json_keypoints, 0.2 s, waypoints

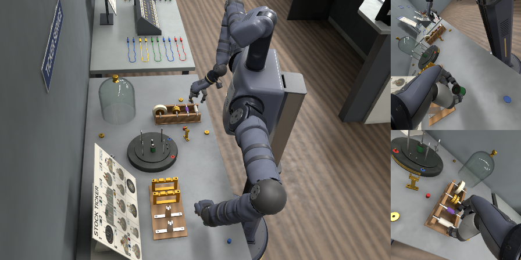R 246 -352 110, 0 0 -100, 98 19 0, 23, tips 15 21 124, 15 73 125, 7 44 74, -10 40 66, -21 39 59. L 159 352 88, 0 0 -100, -18 98 0, 10, tips 15 -29 124, 15 -64 125, 6 -45 62, -10 -42 56, -22 -42 51. Base. Camera 251 1100 1311, -1 -72 -70, -99 -7 8
{"right": {"points": [245.6, -352.8, 230.3, 224.5, -356.6, 110.3, 266.6, -348.3, 110.3], "thumb": [15.0, 20.6, 124.2], "index": [15.1, 73.1, 124.9], "middle": [6.6, 43.9, 73.8], "ring": [-10.0, 40.0, 66.0], "little": [-21.3, 38.8, 59.5]}, "left": {"points": [158.7, 351.6, 208.1, 156.0, 366.9, 88.2, 161.5, 337.3, 88.1], "thumb": [14.7, -29.2, 124.0], "index": [15.2, -63.8, 124.7], "middle": [6.5, -44.7, 62.4], "ring": [-10.0, -41.9, 56.3], "little": [-21.8, -41.8, 50.9]}, "base": [0.0, 0.0, 0.000]}

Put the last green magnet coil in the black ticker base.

{"right": {"points": [246.7, -352.4, 230.2, 225.5, -356.2, 110.2, 267.5, -348.0, 110.2], "thumb": [15.2, 20.7, 124.2], "index": [15.1, 72.2, 124.9], "middle": [6.6, 43.7, 73.5], "ring": [-10.1, 40.3, 65.4], "little": [-21.0, 38.8, 59.5]}, "left": {"points": [181.2, 321.1, 216.3, 178.5, 331.3, 96.3, 183.9, 312.0, 96.2], "thumb": [16.1, -44.5, 118.9], "index": [17.6, -48.8, 119.9], "middle": [6.5, -44.9, 62.4], "ring": [-10.1, -42.1, 56.2], "little": [-21.1, -41.0, 51.2]}}
